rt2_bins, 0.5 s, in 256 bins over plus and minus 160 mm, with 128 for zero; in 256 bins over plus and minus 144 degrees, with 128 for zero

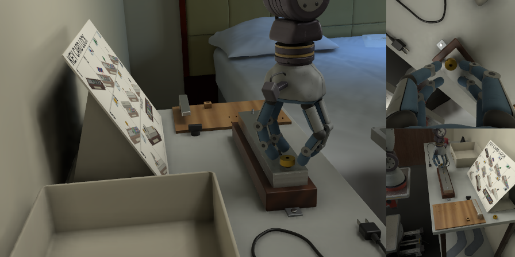R 647 105 886, 0 1 -100, 77 -64 -1, 33, tips 19 -24 146, 18 25 146, -18 22 146, -18 -22 146. Camera 855 799 1205, -6 -93 -36, -99 9 -5

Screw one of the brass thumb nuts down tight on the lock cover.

0 143 127 128 128 128 183 191 128 128 128 128 127 128 128 128 128 128 128 128
